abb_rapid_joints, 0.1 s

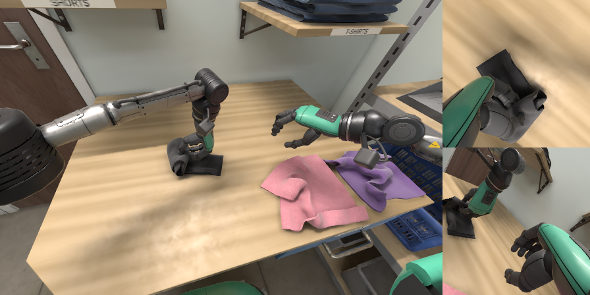R joints 129 107 -124 133 -83 29 160, 456 -262 923, 35 26 -90, 72 54 44, 30, tips 15 24 124, 21 70 125, 4 69 125, -13 71 122, -28 72 109. L joints 93 5 -87 73 74 -101 -34, 510 8 850, 15 75 -64, 12 63 77, 8, tips 16 -40 122, 21 -62 124, 4 -63 124, -13 -61 122, -28 -62 109. Torso joints 188. Base. Head -12 36. Camera 169 -18 1232, 66 -17 -73, -20 -98 4
T_ROB_R: MoveAbsJ [128.9,107.2,-123.6,132.5,-83.1,28.6,160.0], vmax, fine, tool0;
T_ROB_R: g_MoveTo 30.5;
T_ROB_R: Set_thumb [14.7,24.1,124.0];
T_ROB_R: Set_index [21.3,69.7,125.3];
T_ROB_R: Set_middle [3.9,69.4,124.9];
T_ROB_R: Set_ring [-12.7,70.6,121.5];
T_ROB_R: Set_little [-28.0,72.5,109.3];
T_ROB_L: MoveAbsJ [93.3,5.0,-87.0,72.8,74.4,-100.6,-33.9], vmax, fine, tool0;
T_ROB_L: g_MoveTo 8.0;
T_ROB_L: Set_thumb [16.2,-39.7,121.8];
T_ROB_L: Set_index [20.6,-62.2,124.4];
T_ROB_L: Set_middle [3.7,-63.0,123.7];
T_ROB_L: Set_ring [-12.7,-60.6,121.9];
T_ROB_L: Set_little [-28.0,-62.2,109.4];
Set_torso [187.9];
Set_base [0.0,0.0,0.0];
Set_head [-12.1,36.1];

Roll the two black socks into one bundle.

T_ROB_R: g_MoveTo 30.7;
T_ROB_R: Set_thumb [14.8,23.8,124.1];
T_ROB_R: Set_index [21.2,68.9,125.2];
T_ROB_R: Set_middle [3.9,69.2,124.8];
T_ROB_R: Set_ring [-12.6,70.6,121.5];
T_ROB_R: Set_little [-27.9,72.7,109.3];
T_ROB_L: MoveAbsJ [93.3,0.7,-90.1,70.4,72.3,-102.0,-35.3], vmax, fine, tool0;
T_ROB_L: g_MoveTo 0.0;
T_ROB_L: Set_thumb [16.8,-47.8,118.7];
T_ROB_L: Set_index [20.4,-55.9,122.5];
T_ROB_L: Set_middle [3.9,-62.3,123.4];
T_ROB_L: Set_ring [-12.7,-60.2,121.8];
Set_base [-0.1,-0.2,0.0];
